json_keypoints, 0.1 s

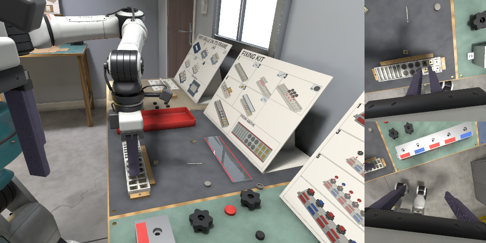R 341 -150 213, 0 0 -100, 0 -100 0, 128. L 377 160 39, 0 0 -100, 41 -91 0, 19. Base. Camera 567 -304 412, -13 89 -44, 99 16 3
{"right": {"points": [341.4, -150.1, 333.2, 341.4, -75.8, 213.4, 341.5, -223.8, 213.0]}, "left": {"points": [376.7, 159.9, 159.3, 384.8, 142.2, 39.3, 368.7, 178.2, 39.4]}, "base": [0.0, 0.0, 0.000]}

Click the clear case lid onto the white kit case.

{"right": {"points": [341.4, -150.0, 333.2, 341.5, -75.7, 213.3, 341.5, -223.7, 213.0]}, "left": {"points": [402.3, 176.9, 170.5, 412.2, 138.8, 50.4, 392.6, 215.7, 50.6]}, "base": [-0.1, 0.0, 0.000]}
